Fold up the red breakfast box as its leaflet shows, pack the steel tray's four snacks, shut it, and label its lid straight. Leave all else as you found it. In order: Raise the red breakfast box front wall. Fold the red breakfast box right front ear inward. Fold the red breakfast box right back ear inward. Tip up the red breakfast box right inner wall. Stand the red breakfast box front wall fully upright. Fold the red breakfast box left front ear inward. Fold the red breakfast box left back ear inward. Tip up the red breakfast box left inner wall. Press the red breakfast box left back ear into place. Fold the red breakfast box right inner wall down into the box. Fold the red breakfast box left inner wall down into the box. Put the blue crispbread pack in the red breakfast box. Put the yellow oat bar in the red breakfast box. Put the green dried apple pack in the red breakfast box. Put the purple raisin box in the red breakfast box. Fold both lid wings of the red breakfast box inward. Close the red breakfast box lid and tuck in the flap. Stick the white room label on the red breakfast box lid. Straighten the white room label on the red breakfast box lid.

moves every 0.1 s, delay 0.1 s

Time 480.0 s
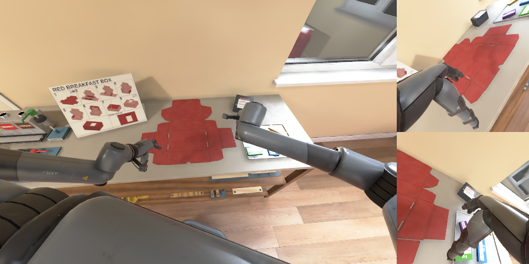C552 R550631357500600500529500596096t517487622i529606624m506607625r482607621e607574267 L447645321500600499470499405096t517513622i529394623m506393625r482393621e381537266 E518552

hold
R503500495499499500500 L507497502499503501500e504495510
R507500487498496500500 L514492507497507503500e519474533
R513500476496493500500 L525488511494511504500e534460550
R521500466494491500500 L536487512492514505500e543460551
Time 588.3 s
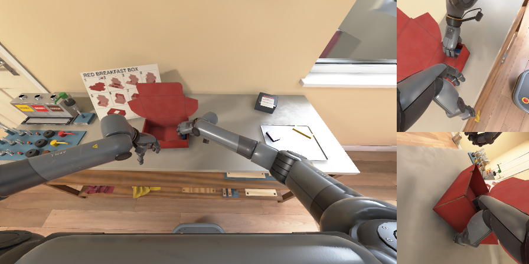C552 R484661369496593537400495503042t517518624i526576625m506576625r485576621e570598290 L448635319485595473454469417069t517496624i527410625m506410625r484410621e377566252 E500552

R498480501501498500500i500502500
R499475501500497500500t500500499i500499500m500499500r500499500
R501474501500497500500t500501500i500498500r500499500
R502478501500498500500t500503500i500497500m500497500r500497500
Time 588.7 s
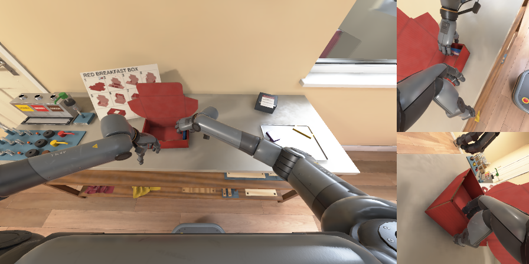C552 R484653369495593537400495499045t517517624i526578625m506577625r485577621e572596291 L448635319485595473454469417069t517496624i527410625m506410625r484410621e377566252 E500552

R502485501i500499500m500499500r500497500
R503490501500499500500t501507499i500497499m500498499r500495500
R504494501t500504500i500495500m500495500
R504495500i500498500m500498500
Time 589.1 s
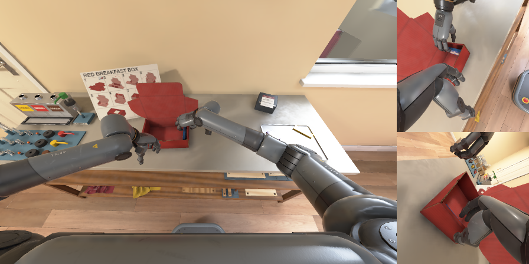C552 R485647370494593538400495497037t517521623i526575624m506575624r485573621e574594292 L448636319485595473454469417069t517496624i527410625m506410625r484410621e377566252 E500552

R502496500m500499500
Rt500501500i500499500m500499500
R500500500t500505499i500496500m500498500
Rt500501500i500499500m500499500
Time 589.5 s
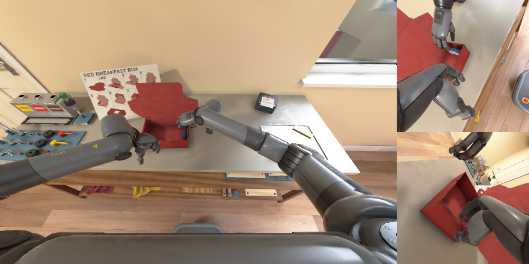C552 R486646370494593537400495497033t517523624i526573625m506572625r485572621e575593293 L448635319485595473454469417069t517496624i527410625m506410625r484410621e377566252 E500552

Rt500502500i500498500m500498500r500497500
R501501500500497500500m500499500
R503502501500495500500t500505499i500496499m500498499r500496500
R503504502500495500500t500502500i500497500m500496500
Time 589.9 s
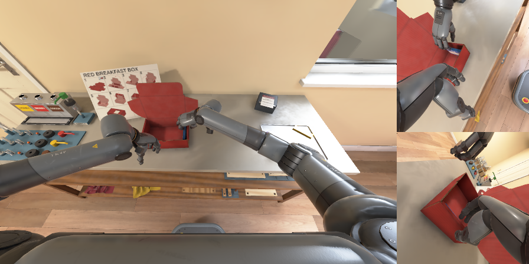C552 R486646370493593537400495494029t517525623i526570625m506571625r485569621e575593293 L448635319485595473454469417069t517496624i527410625m506410625r484410621e377566252 E500552

R502506501500497500500t500502500m500499500r500501500
R500505500500498500500t500497501i500501501r500501500
R498504499t500495500i500504500m500503500r500504500
R497504500t500495500i500505500m500503500
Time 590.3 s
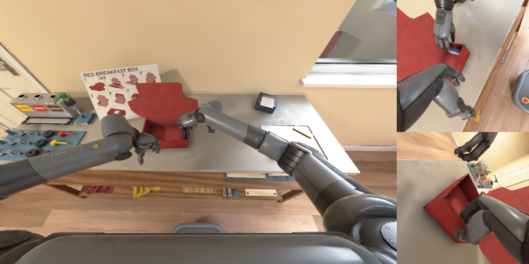C552 R486648370491592537401495490025t517526624i525567625m506569624r485569621e575592294 L448635319485595473454469417069t517496624i527410625m506410625r484410621e377566252 E500552

R497504500t500497500m500502500r500502500
R497504500t500496500i501508501m500504500r500504500
R497505500t500497500i501507501m500502500r500503500
R497506500t500495500i501510500m500505500r500505500
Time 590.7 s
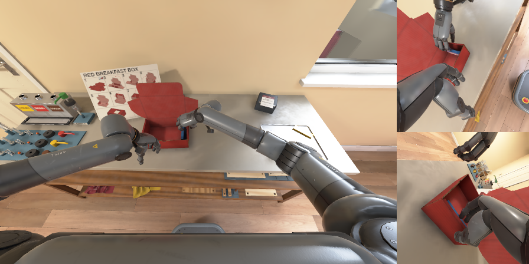C552 R485648371491592537401494490035t517521623i526573625m506573624r485573621e573592294 L448636319485595473454469417069t517496624i527410625m506410625r484410621e377566252 E500552

R497506499t500497500i500505500m500502500r500502500
R498505500t500494500i501506499m500506500r500505500
R499504500t500496500i500502500m500503500r500503500
R499504500t500494500i500503500m500506500r499506500
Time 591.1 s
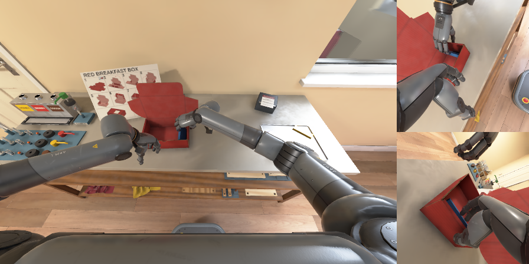C552 R483649371491592537401494490048t517516623i527584624m506577625r485577621e572593294 L448636319485595473454469417069t517496624i527410625m506410625r484410621e377566252 E500552

R498504500t500497500i500500501m500503500r500503500
R497504500t500494500i500502500m500506500r499506500
R498504501t500497500i500499500m500503500r500503500
R498505501t500494500i500502500m500506500r499506500
